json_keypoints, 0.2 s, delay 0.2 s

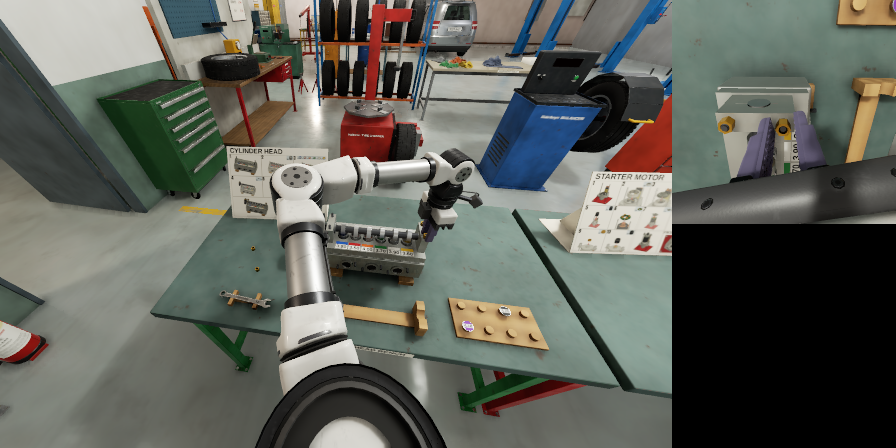R 743 -192 992, 0 -1 -100, -97 -23 0, 21. Base. Camera 252 12 1476, 71 10 -69, 14 -99 0
{"arm": {"points": [743.6, -190.8, 1111.6, 763.5, -187.3, 991.5, 723.4, -196.9, 991.7]}, "base": [0.0, 0.0, 0.000]}

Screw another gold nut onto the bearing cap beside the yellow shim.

{"arm": {"points": [744.9, -187.4, 1113.3, 764.5, -183.6, 993.1, 724.6, -194.5, 993.4]}, "base": [-0.1, 0.0, 0.000]}
